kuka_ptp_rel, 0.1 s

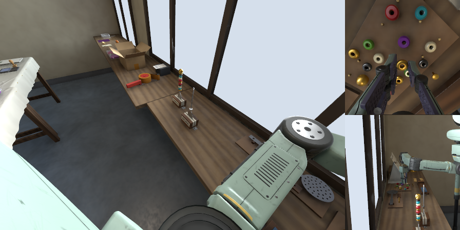R joints 17 98 88 96 82 91 149, 446 -485 836, 0 0 -100, -99 -13 0, 20. Torso joints 603. Base. Camera 228 41 1338, 64 36 -68, 49 -87 0

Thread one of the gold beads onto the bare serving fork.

PTP_REL {A1 -2.07, A2 1.28, A3 -1.67, A4 1.30, A5 -1.51, A6 1.16, A7 -0.34}
GRIP(13.9)
